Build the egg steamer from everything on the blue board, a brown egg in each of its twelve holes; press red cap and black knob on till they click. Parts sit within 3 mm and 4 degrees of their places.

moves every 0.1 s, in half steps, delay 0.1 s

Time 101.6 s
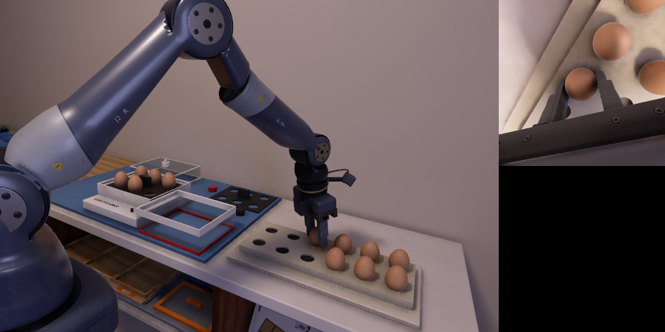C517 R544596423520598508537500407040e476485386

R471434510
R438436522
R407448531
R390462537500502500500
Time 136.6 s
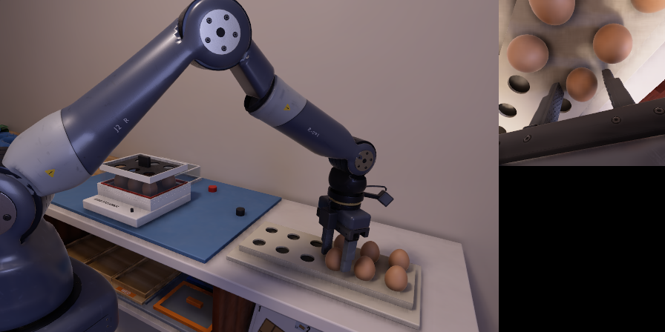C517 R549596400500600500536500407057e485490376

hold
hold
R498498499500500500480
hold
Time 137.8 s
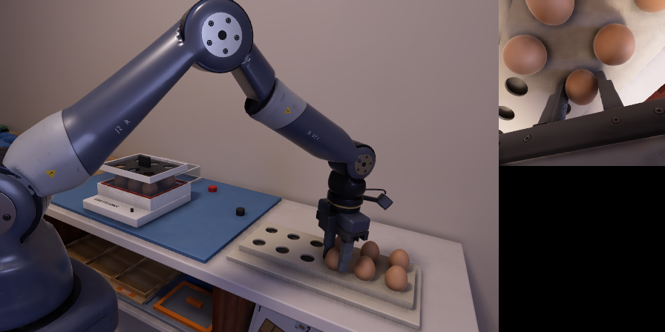C517 R549597400500600500536500407040e485489376

R481454512
R460444528
R435444547
R414450563500498500500
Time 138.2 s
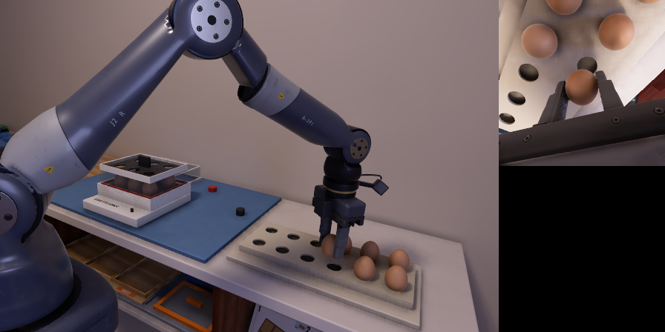C517 R543587404500600500536500407040e476481378

R404460568500496500500
R400462571500496500500
R401466569499496502500
R403466570499496502500
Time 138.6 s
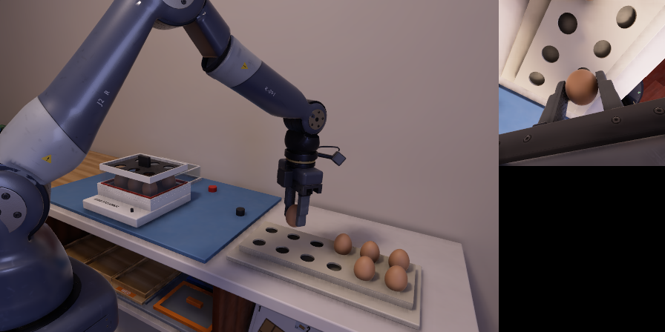C517 R525579417501600500538500408040e465474381

R399466573502494501500
R400466571502494501500
R403468570
R402468572500496500500
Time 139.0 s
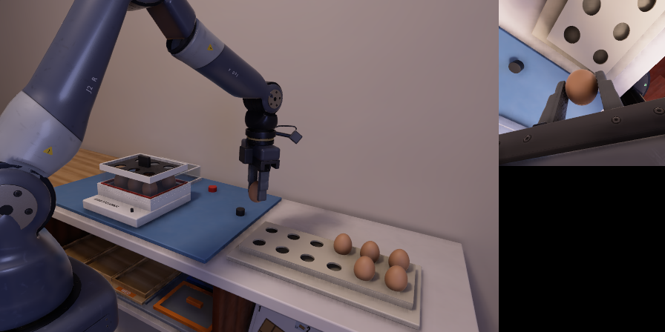C517 R501571434500600500542500409040e449467386

R402466572502494501500
R400466571502494501500
R403466570
R402468572499496502500
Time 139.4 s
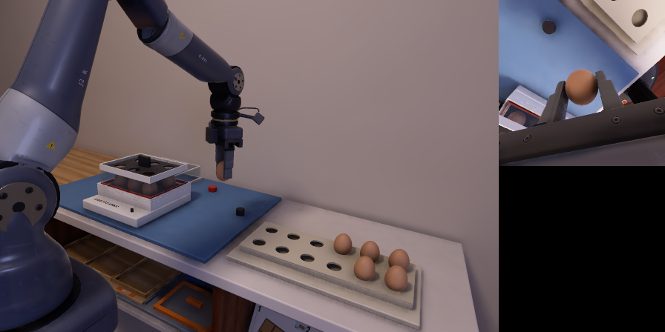C517 R483566448500600500545500411040e441465388

R403468570499494502500
R400468571502494501500
R400468571502496501500
R403470570502496501500
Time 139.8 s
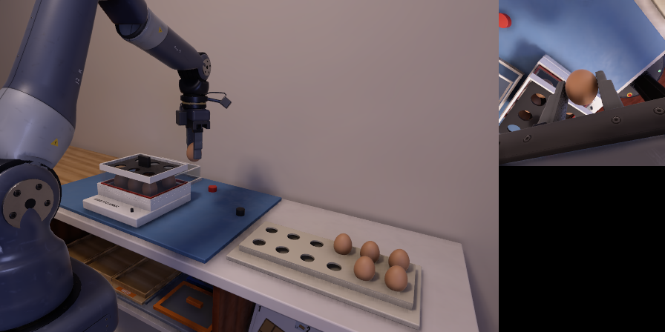C517 R458558465500600500549500413040e431466394

R402476572502494501500
R403486570
R415508561
R429528549500498500500
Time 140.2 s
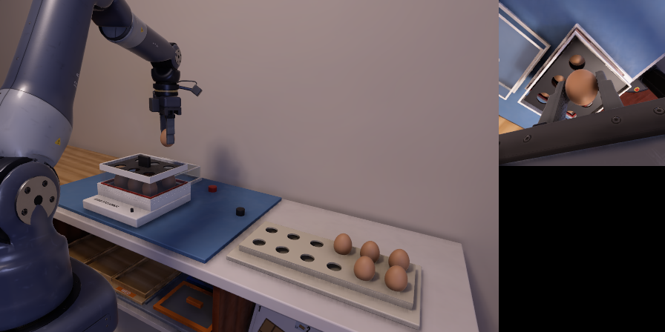C517 R437554481500600500551500414040e424470403

R458534528
R482530510
R498516499
hold
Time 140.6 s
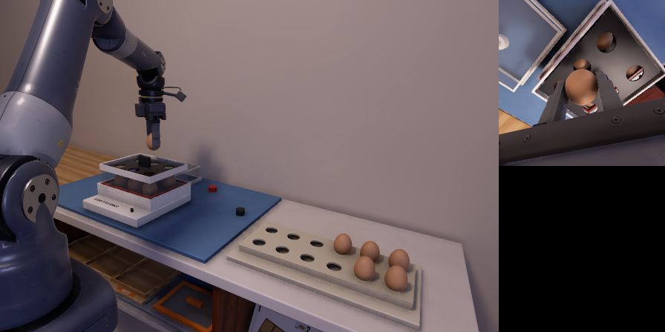C517 R429560486500600499552499414040e422473408

hold
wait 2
R502498497
R505498496
hold
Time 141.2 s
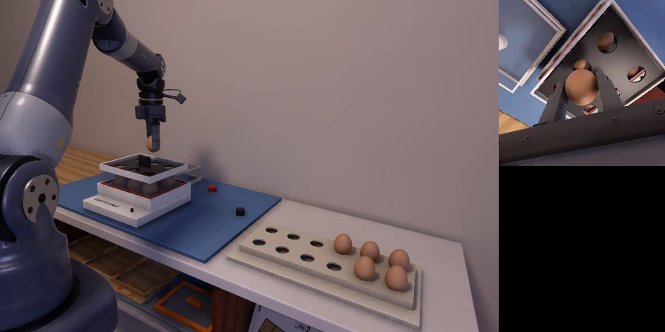C517 R429561486500600500552500414040e422474408

hold
hold
R499514497502500501500
R498530496
R499542497
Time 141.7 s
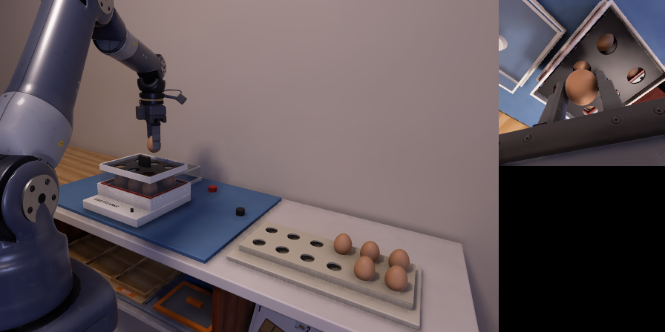C517 R429563486500600500552500414040e422474409

R498542499
R499534497
R500522496
R501510498
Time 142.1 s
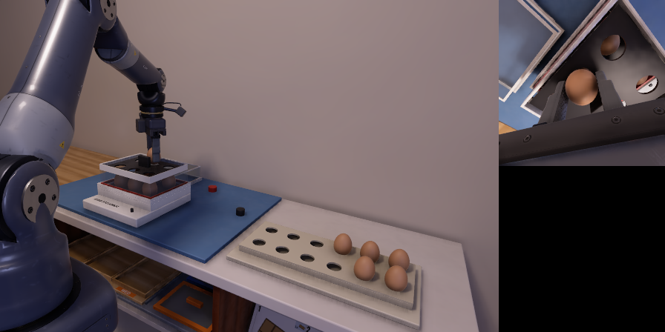C517 R429571486500600500552500414040e423476411

R501504498500500500510
R501504498500500500509
hold
hold
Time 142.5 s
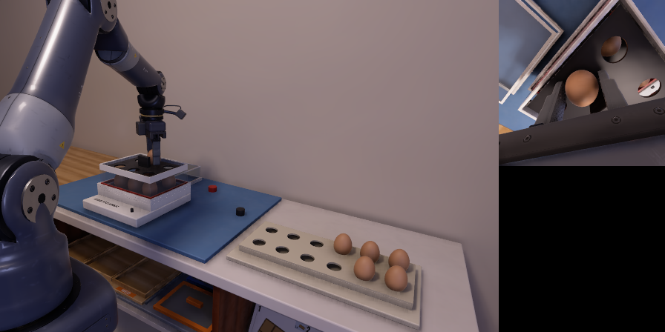C517 R429573486500600500552500414049e423476411

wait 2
R502484497
R502468497
R502442497
R511424493500500500507
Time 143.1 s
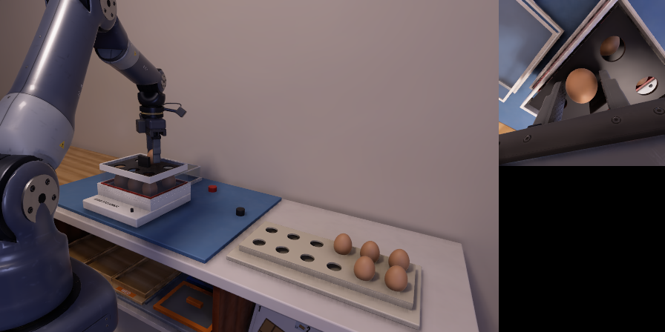C517 R429570486500600500552500414049e423475410

R546432474
R584452452
R603478440499502502500
R610498435
